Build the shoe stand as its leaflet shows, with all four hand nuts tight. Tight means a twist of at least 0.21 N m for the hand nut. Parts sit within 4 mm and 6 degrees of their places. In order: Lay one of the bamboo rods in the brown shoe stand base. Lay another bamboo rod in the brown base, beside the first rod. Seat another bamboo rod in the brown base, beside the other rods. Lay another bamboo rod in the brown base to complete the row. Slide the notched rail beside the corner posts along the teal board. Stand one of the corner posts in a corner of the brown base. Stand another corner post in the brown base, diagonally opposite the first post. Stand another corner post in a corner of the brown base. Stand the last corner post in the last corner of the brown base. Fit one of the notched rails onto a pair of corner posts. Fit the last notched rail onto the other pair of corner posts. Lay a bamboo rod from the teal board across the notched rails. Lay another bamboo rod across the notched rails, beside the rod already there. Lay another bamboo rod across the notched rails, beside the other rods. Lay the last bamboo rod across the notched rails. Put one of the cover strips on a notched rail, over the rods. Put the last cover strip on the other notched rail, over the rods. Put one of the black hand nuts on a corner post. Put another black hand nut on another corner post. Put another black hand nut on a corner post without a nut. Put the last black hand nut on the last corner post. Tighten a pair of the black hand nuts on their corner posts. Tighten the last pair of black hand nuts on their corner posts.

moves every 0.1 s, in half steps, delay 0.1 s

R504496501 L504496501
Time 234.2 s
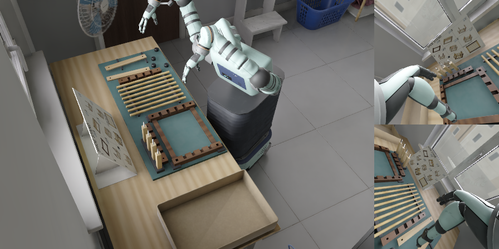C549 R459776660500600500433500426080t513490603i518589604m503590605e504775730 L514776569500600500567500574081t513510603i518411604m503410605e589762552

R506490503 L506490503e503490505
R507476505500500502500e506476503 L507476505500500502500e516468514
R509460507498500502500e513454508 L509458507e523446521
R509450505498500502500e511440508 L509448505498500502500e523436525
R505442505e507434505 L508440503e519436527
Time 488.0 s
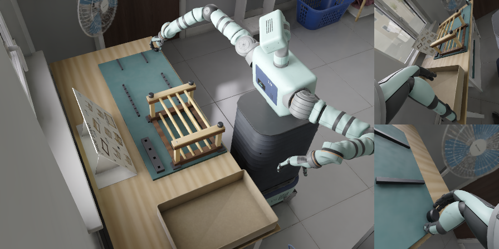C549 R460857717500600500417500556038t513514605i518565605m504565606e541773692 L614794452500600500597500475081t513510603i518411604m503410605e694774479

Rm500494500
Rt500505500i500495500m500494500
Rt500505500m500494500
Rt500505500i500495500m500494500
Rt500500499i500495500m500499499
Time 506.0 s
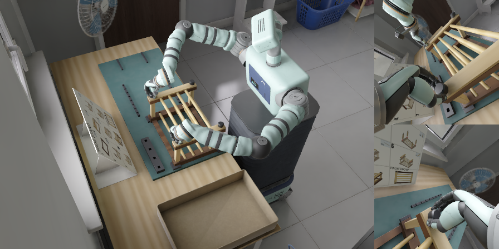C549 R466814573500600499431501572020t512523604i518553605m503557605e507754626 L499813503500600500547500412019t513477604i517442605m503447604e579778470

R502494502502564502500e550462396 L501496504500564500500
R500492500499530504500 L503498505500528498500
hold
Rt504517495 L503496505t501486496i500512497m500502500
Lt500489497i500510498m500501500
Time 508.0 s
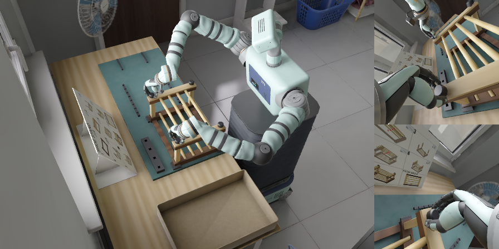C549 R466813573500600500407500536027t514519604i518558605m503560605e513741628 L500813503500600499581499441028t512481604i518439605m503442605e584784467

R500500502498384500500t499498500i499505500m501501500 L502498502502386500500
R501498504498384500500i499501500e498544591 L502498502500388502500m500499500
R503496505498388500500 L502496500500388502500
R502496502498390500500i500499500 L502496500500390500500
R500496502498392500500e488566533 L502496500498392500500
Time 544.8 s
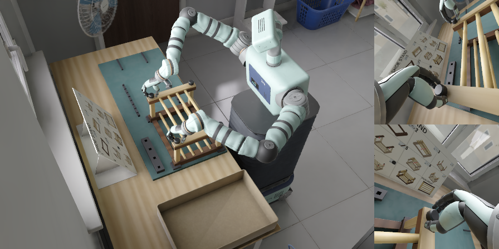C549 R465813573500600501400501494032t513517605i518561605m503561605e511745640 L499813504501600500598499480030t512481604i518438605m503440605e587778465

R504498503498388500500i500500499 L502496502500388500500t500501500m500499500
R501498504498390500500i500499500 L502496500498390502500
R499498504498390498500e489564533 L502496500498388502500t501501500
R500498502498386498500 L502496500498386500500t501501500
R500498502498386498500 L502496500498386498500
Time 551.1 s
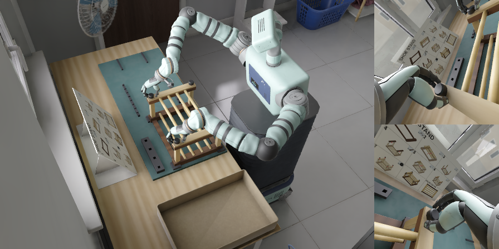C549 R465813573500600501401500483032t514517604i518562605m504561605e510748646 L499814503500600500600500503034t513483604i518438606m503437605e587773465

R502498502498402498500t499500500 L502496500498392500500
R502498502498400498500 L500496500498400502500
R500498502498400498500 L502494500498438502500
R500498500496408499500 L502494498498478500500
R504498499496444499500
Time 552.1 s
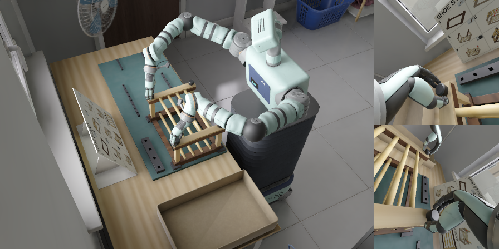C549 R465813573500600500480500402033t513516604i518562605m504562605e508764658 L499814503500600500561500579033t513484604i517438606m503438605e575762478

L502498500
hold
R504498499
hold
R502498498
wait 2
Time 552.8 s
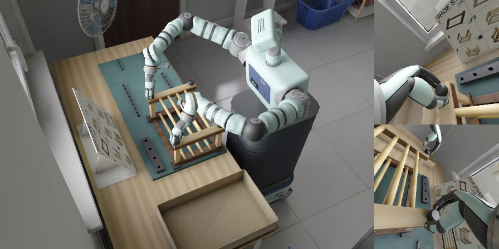C549 R465814573500600500480500402033t513516604i518562605m504562605e508764658 L499814504500600500561500579033t513484604i517438606m503438605e575762478

hold
Rt500505500i500495500m500495500 Lt500495500i500506500m500505500
R504498501 L504498501500502500500
R504498501500502500500t500505500i500494500m500495500 Li500506500m500505500
Rt500504500i500495500m500495500 Lt500496500i500501500m500505500
R504496501500502502500t500501500i500499500m500499500e499492494 L502498500500502500500t499500500i500503499m500501500
R504496501500510502500t500509498i500495498m500498499 L504498501500510500500t500492498i500508498m501502499
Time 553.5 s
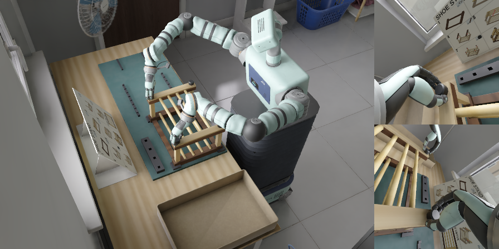C549 R465814573500600500479500402024t513521605i518557606m504557605e508764658 L499814504500600500562500579024t513479604i517442606m503443605e575762478

R502496500502548500500t501517495i500490497m500496498 L504498501500542500500t501485496i500513496m501504498
R502498498502586500500t502522492i499486495m500493497 L504498501500578500500t501489497i500509498m500503499
R506496497500604500500t503520493 L505498497500596500500m500502499
R506494497500608500500t504520493i499487496m500492497 L505498497502600500500t500488497i499511497m500502499
R502494498500610502500 L504498499502602502500t500486496i499514496m500503499
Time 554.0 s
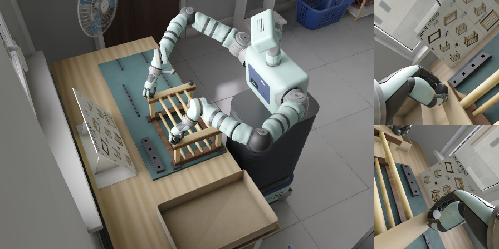C549 R466815573501600501431501428020t512523604i517555605m503557605e511754657 L499814504501600500592499539021t514477604i518442606m503445605e582769469

R500494500500612502500 L504496501502604502500t499484495i499516495m500504498
R502494500502614502500 L504496501500604502500t499482494i500517494m500505498
R502494500502614502500e506462378 L504496501500604502500
R502494500504614503500 L504496503502604500500
R504494501504612501500 L504496503502602500500i500517495
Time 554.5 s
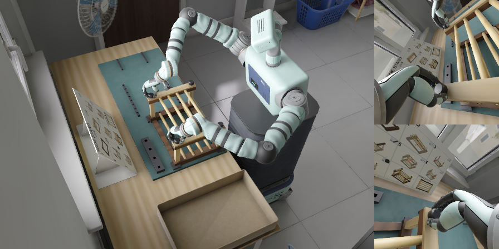C549 R465815573501600499403501524020t512524604i518555605m503557605e511743635 L499814503500600499585499447020t515476604i517442605m503445604e586780465

R506494501502576500500 L503496505502570502500
R506494501 L503496506500530502500
R506494503502506500500
hold
R506496501500500500500 Lt497482494
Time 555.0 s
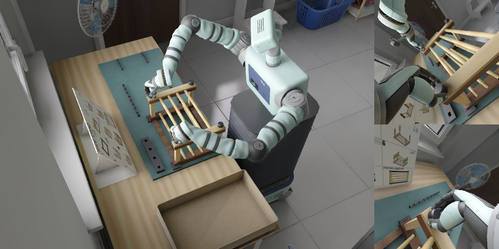C549 R465814573500600500430500572020t511524604i518555605m503557605e514741618 L499814503499600500547501412020t516476604i518443606m503446604e579784471

Rt506519494i499487496m501491497
hold
R504496503
Rt505515496i499490497m500493498 Lt497487496i499512496m501503499
R504496503t501505499i500497499m500498499 L506496501500498500500t499495499i500504499m500501500
Rt500499500i500501500m500501500 Lt500501500i500499500m500499500
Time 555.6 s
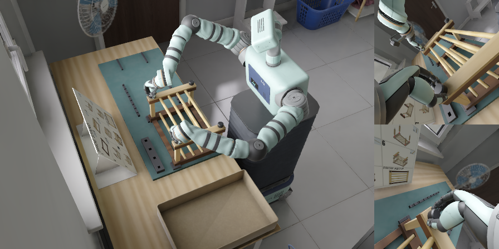C549 R465814573500600500430500572020t511523604i518555605m504557605e514741618 L499814503499600500547500412020t515477604i518443606m503446604e579784471

R504496503500498500500i500502500m500502500 L504496503498498500500t500501500m500499500
R504496503500492500500t500499500i500502500m500502500 L504496503498490500500t500502500i500498500m500498500
R504496503500466500500t500498500i500502500m500502500 L504496503500450500500t500502500i500498500m500498500
R504496503500438500500t500496500i500504500m500504500 L504498501500410500500t500504500i500496500m500496500
R504496503500424500500t500496500m500503500 L504496501500392500500
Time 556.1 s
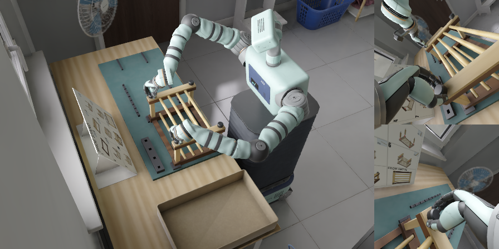C549 R465814573500600500422500563025t511521604i519558605m504560605e514741621 L499814503500600500562500421026t515479604i518440606m502443605e582783468

R502496502500422500500m500501500 L502494502500396502500t500502500i500498500m500497499
R502498502498422500500 L499494504502434502500m500500499
R500500502498426500500t501499500i499500500 L500496502502476502500t500501500m501500500
R500498502500454500500i499500500 Lt499501500i500501500m501499501
R502496500500484500500
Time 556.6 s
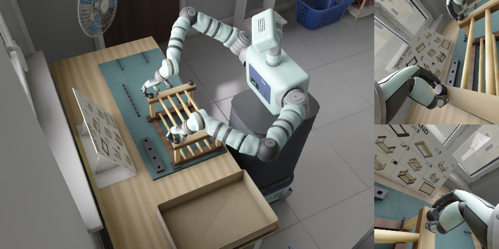C549 R465814573500600501400500496032t511517604i518561605m504562605e511746642 L499814504500600500598500480031t515482604i518437606m503440604e588775464

Ri500501500
R504496501 Lt499501500
hold
Rm500501500
hold
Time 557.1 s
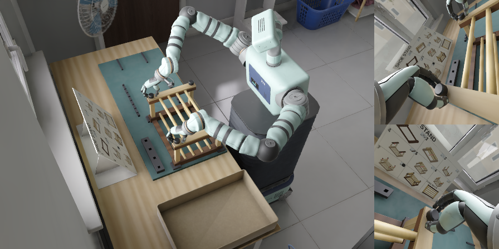C549 R465814573500600501401500489032t512517604i518562605m504562605e511747644 L499814503500600500598500480033t513483604i518438606m503439605e588775464

hold
hold
Rt501500500 L502496502
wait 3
R502498500t500505500i500495500m500494500 L502498500t499495500i500506499m500504500
R502498498498502500500t500507500i500492500m500492500 L502500500500502500500t499490500
R504498501t500507499i500495499m500498499 Lt500493501i500506500m500504501
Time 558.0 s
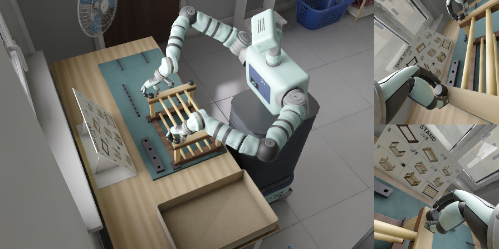C549 R465814573500600501401500489031t513518604i518562605m504562605e511747644 L499814503500600500598500480031t513483604i518439606m503439605e588775464

R504498501500502500500t500500501i500499500m500499500 L502498502498502500500t500500501i500499500m500504500
Rt500507499i499495499m500496499 Lt500503500m500505500
R504496503500502500500t501517495i499487497m500491498 L504498501500502500500t501493498i500505499m500502499
Rt503528489i499481493m500489496 Lt502482495i499512497m500504498
R504496501500504500500i499481493 L504496501500504500500t502481495i499512497m500505498
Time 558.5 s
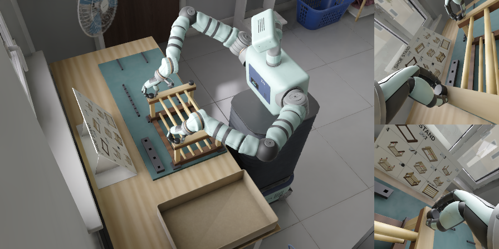C549 R465814573500600500400500491022t513523604i518557605m504557605e511747644 L499814503500600500597500478024t513480605i518441605m503444606e588776465

R504496501500520500500t503527489i499480493m500488496 L504496501500520500500t502480494i499513497m500506498
R504496503500536500500 L502496500500536500500t502479493i499514496m500507498
R504496501500542500500 L502496500500542500500i499515496
R504496501502544500500m501487495e505484446 L504494501500542502500t500479493i500516495
R504496503502544500500 L506494501500542502500t498479492
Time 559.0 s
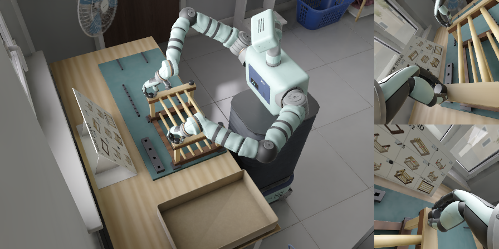C549 R465814573500600499401500513019t509524604i518555605m503558606e511745638 L499814503500600500590500456020t515476604i517442605m503445605e587778465

R506496503500542500500t508526489i499482493 L506494503500540500500t497476491i500519494m501507497
R506496503500528500500 L503496505500526500500t497474489i499521492m501508496
Rt510526489 L504496503t497473489
L506496503500502500500m501508497
Lt496473488
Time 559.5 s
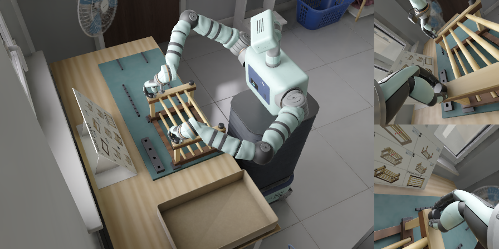C549 R465814572500600500408500540019t508525604i518555605m503558606e512742629 L499814503500600500575500434019t516476604i516443605m503446604e585782466

Rt511526489m501486494
R506496503500504500500 L504496501500504500500
R506496503500520500500 L504496501500520500500
R506496503500538500500 L506496503498536500500t495474489
R506498501500546500500 L504496501498544500500
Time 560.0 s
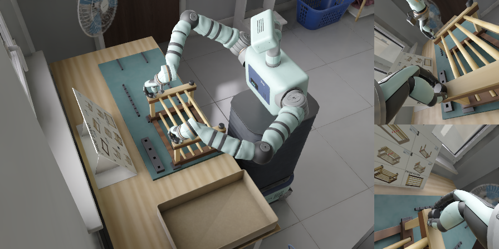C549 R465814573500600500411500545019t511524604i518554605m504557605e513741628 L499814503500600500571500429019t516475604i516442605m502446605e584782467

R506498501500544500500 L504496503500544500500
R506496503500528500500 L506494503500528502500
R508496503 Lt494474489i501522492
hold
hold
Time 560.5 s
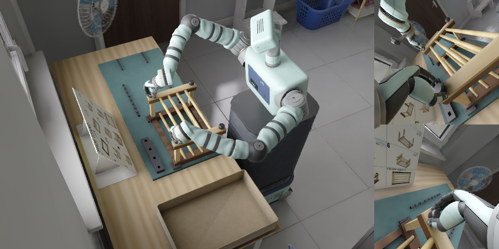C549 R465814572499600500427500568018t512524604i518553604m504557605e514741619 L499814503499600500548501412019t516475604i516442605m502446605e579784470

Rt508526489i499484495 Lt492474489
hold
R506498503500506498500 L506496503500506500500
R506498503500522498500 L506496503500522500500
R508498503498536500500 L506496501498536500500
R508498501498528500500 L506496501498526500500t492474488
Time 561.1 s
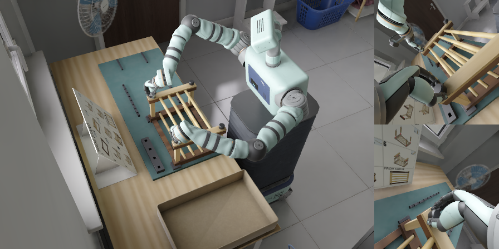C549 R465814573500600500431500573018t512524604i519553605m505557605e514741617 L499814503499600500543501410019t514475604i516442605m502446605e578784471

L506496503500510500500
hold
Rt509525489i498486494m499487495
R508498503
R508498503500504498500
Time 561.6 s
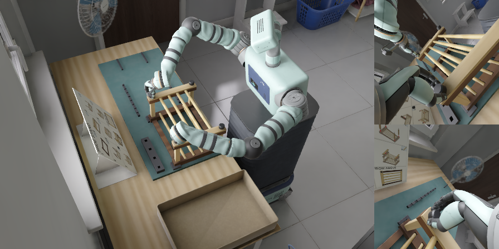C549 R465814572500600500440500580018t512524604i519553605m504557605e515741614 L499814503499600501533501405019t513476604i516443605m502446605e576784473

R508498503500518498500
R508498503500528500500t510527488 Lt492474489m502508497
R508498501500522500500
Rt496521491i500487495m500489497
R512498502t494507498
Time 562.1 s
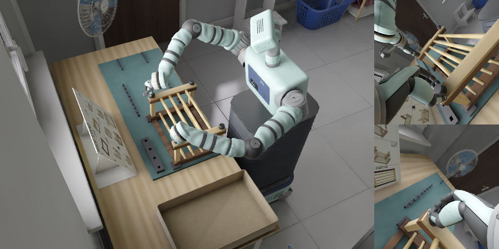C549 R464814573500600500452500588000t523543597i517546602m503551603e515742611 L499814503499600500533501406019t511476604i516443605m503446605e576784473

Ri500491497 L506494503
Rt493503500i499493499m501493499
Rt495500501i499495499m501494499 Lt496482494i500513496m500504498
R510500501t493492503i500502500m501500500 Lt499496499i500503500m500501500
Rt491480505i500512501m500508500 L505494505498500500500t500501500i500499500m500499500
R510500501500498500500t490473506i500518502m499512501 Lt500501500i500499500m500498500
